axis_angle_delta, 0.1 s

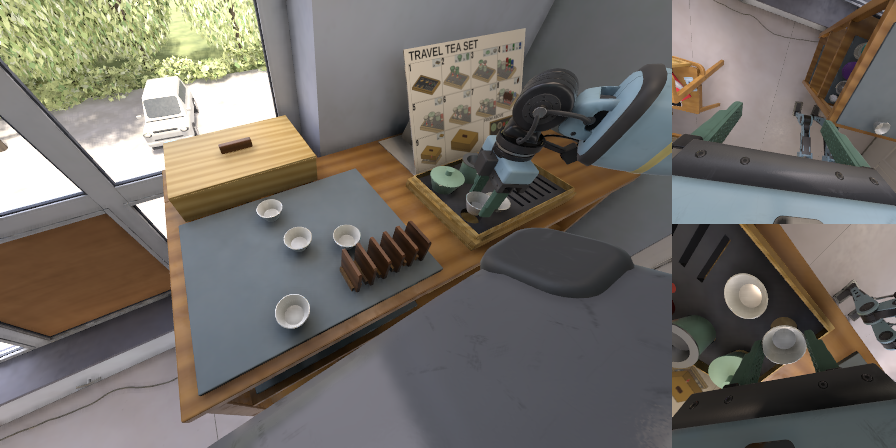R 357 -492 73, -1 0 -100, -84 55 0, 56. L 445 380 293, 0 0 -100, 0 -100 0, 110. Base. Head -30 51. Camera 193 -38 446, 55 -32 -78, -50 -87 0

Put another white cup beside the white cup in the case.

right position: 0.0 0.0 -0.4; rotation: 0.68 -0.74 0.00 0.1; gripper: 4.6
left position: 0.0 0.0 0.0
base: 0.0 0.0 0.0
